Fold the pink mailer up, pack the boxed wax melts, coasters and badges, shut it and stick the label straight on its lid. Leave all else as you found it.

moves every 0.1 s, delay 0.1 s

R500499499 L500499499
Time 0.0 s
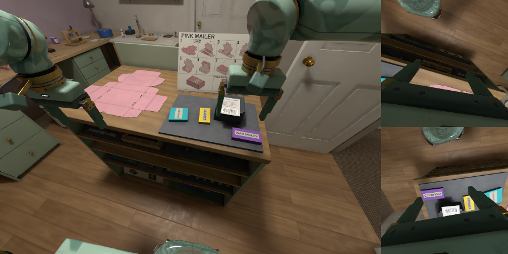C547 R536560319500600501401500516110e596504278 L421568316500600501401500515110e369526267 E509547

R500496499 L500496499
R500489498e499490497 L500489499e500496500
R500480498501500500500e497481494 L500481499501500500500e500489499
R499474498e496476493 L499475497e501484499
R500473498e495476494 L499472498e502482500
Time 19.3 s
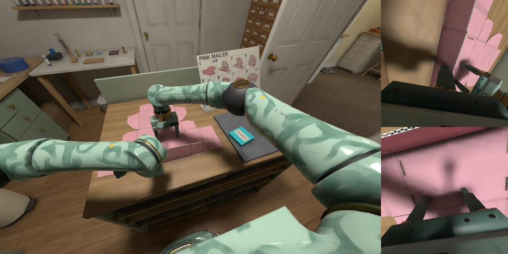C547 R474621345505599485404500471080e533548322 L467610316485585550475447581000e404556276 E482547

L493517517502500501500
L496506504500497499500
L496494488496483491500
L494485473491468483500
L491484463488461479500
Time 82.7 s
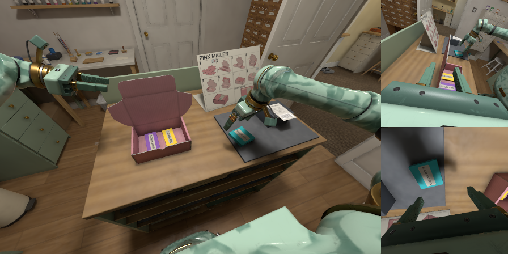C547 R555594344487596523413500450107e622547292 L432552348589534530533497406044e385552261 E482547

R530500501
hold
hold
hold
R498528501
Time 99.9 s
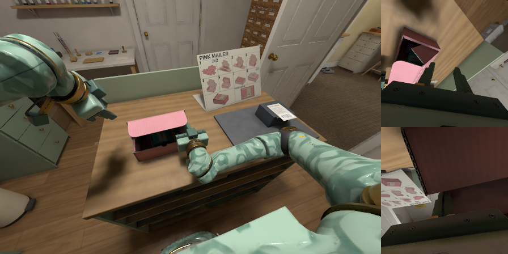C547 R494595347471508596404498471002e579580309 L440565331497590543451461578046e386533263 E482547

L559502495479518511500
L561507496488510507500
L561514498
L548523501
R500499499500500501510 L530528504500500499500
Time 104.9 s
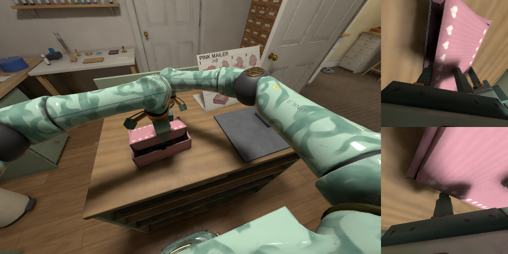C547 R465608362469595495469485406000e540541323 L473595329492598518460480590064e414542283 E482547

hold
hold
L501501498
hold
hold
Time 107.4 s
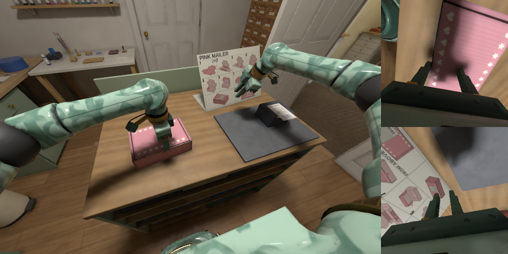C547 R566589391469588536502538408024e610537305 L475601325500600501458499591064e415546282 E482547

R556497489513494499500
R554497485513494499500
R552497482514494500500
R549497479514494500500 L501497499
R546497474514494499500 L501479498
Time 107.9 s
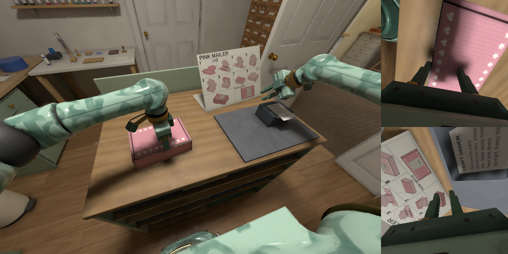C547 R595587383466578553512560421024e627539283 L475601325500600500458500591064e415546282 E482547

R543496471514494499500 L497461500500500499460
R539496467514494500500 L480469509503500494460
R535496464514494500500e513500451 L462489520505500489460
R531496461514494499500e510508448 L451501526506500486476
R528495458514493499500e505513447 L450502527506500486500e468525478
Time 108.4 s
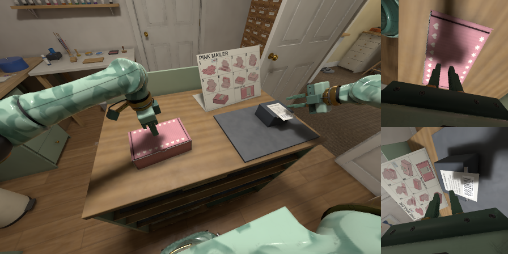C547 R616586365461562568521578440024e636539256 L462591332514599506458500591000e404545277 E482547

R524495455514493499500 L457501523506500488500
R520497457513494499500 L466502518505500490500
R510497474509496500500e496521469 L480499512
R503499491
R500500500 L500500501501500500500
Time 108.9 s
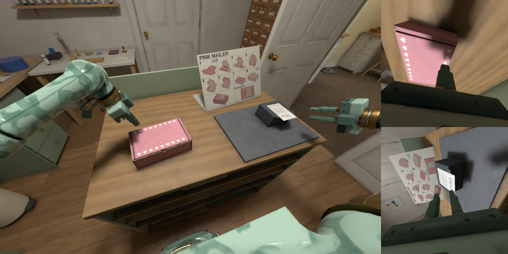C547 R624584348456550575525587457024e635548237 L447591340528595512459500591000e396551271 E482547

hold
hold
R500499499
hold
R500507502503500502500
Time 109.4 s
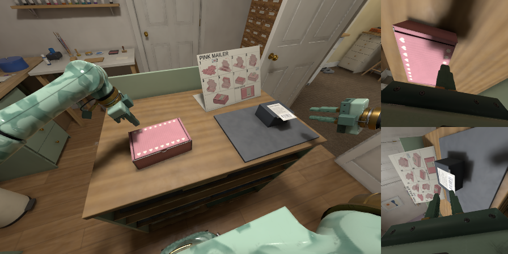C547 R624584348456550575526587457024e635548237 L447591340528595513459500591000e396552271 E482547

R499519505509499505500e493538501
R497527509514499508500e485561502
R494529513516500509500e477569507
R489523517512500507500e477556513
R486512520506500503500e485533518
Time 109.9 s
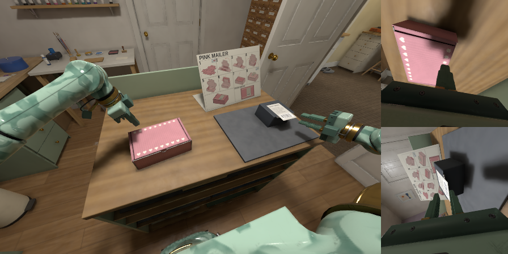C547 R621598354450527582514596477024e626575240 L447591340528595513459500591000e396552271 E482547

R489503517e493514515
R495500508e498504507
R500499501500500500476
hold
hold
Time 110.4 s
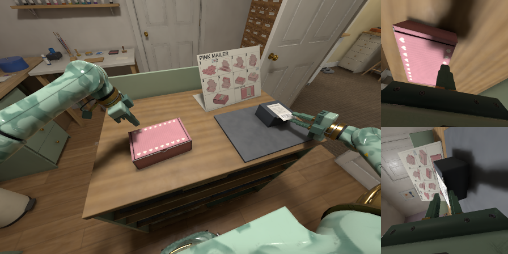C547 R618598359450526583514597478001e624579244 L447591340528595513459500591000e396552271 E482547

hold
hold
R500499500
R501484497
R503458493
R497449496497500497500
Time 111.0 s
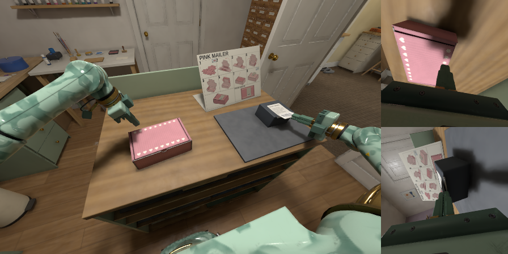C547 R618594358450526583513597478000e627575242 L447591340528595513459500591000e396552271 E482547

R483463507492500495500
R470480518489499493500
R463489523487499492500
R460493523486499491500
R459494520486499491500
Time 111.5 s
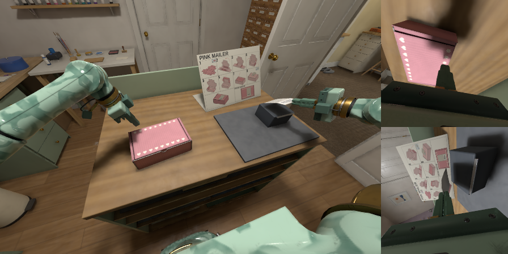C547 R606579365453545576524589462000e635551253 L447591340528595513459500591000e396552271 E482547

R458494517487499492500
R456494516488499492500
R453494516489500493500
R450495515490500494500
R445496512493499496500
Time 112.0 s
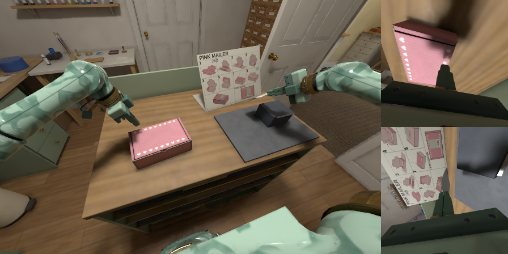C547 R582576375460567562537574444000e630539276 L447591340528595513459500591000e396552271 E482547

R439498508497499498500
R434499504e480486537
R433500499500499500500e477486535
R434499494500498500500e475488533
R434500488e473488532
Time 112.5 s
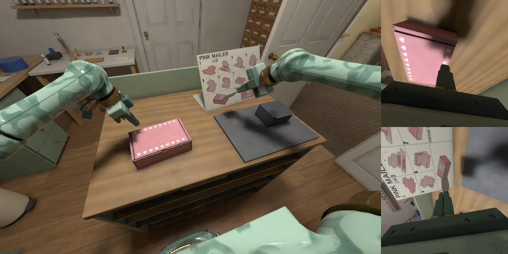C547 R548575378461571558540570441000e618532296 L447591340528595513459500591000e396552271 E482547

R435500483500499501500e469488531
R437500478500499500500
R439500473500498500500
R441500469
R441500468501498502500
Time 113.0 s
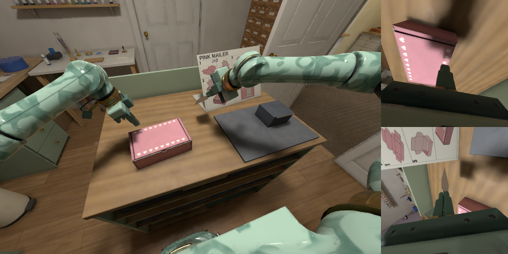C547 R513576367459571557542570443000e600526312 L447591340528595513459500591000e396552271 E482547

R441502469503498503500e456493523
R447505469506498505500e457502520
R455506468510499508500e466513516
R466507465513499511500
R475507462515499512500
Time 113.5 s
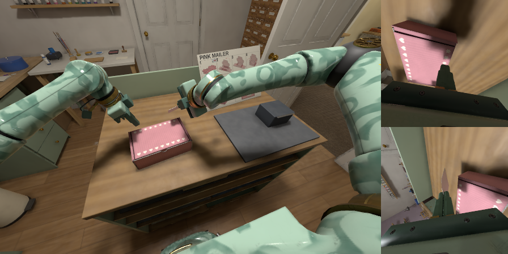C547 R485578350452560564537580453000e581530321 L447591340528595513459500591000e396552271 E482547

R485508460516499513500
R493508458516498513500
R499510462513499511500
R501517471509499509500
R501517483506500505500e493527497
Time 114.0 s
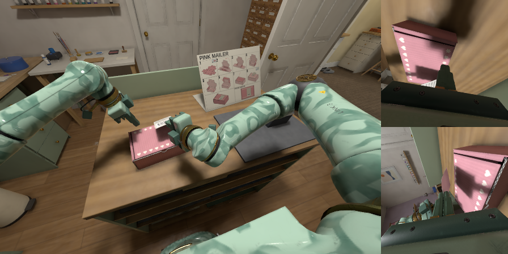C547 R479583330441531574519595476000e573552323 L447591340528595513459500591000e396552271 E482547

R501510493503500502500
hold
hold
hold
hold
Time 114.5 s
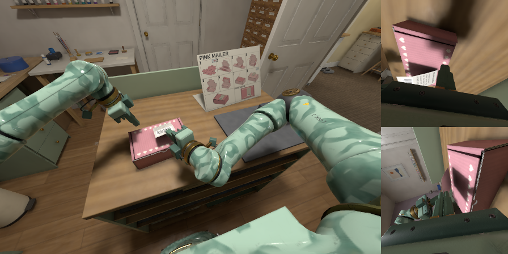C547 R480587327439526575516597480000e572555322 L447591340528595513459500591000e396552271 E482547

hold
R500500501
hold
hold
hold
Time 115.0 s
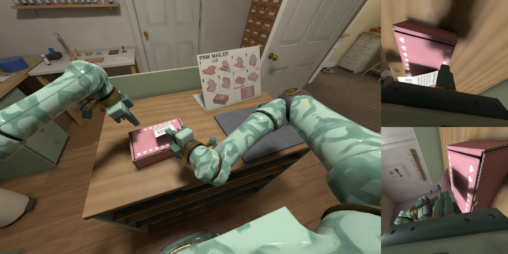C547 R479587327439526575516597480000e572555322 L447591340528595513459500591000e396552271 E482547

R500507499 L527501499498500503500
R500515499500501500500 L551504499497500506500
R501518500 L550511499497500507500
R501518499500501500500 L532517499498500506500
R499517498500501500500e495510498 L515513499
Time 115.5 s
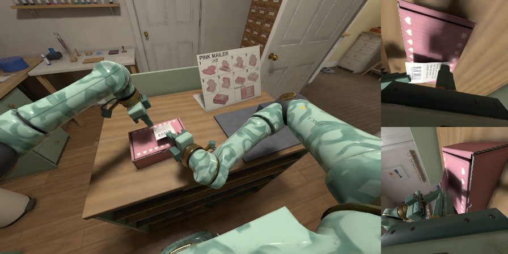C547 R479593327440526576516597480000e571560321 L464594340521597509459500591000e408551279 E482547

R499516499500501500500e495509498
R500510499e497506498
Re498502499
R500500499
L500500499
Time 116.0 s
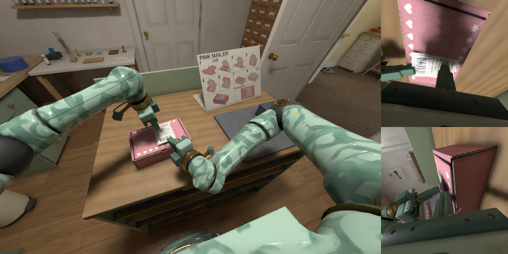C547 R479599327441526577516597479000e570562321 L466597340519598509459500591000e409551279 E482547

hold
hold
hold
R500499499
hold
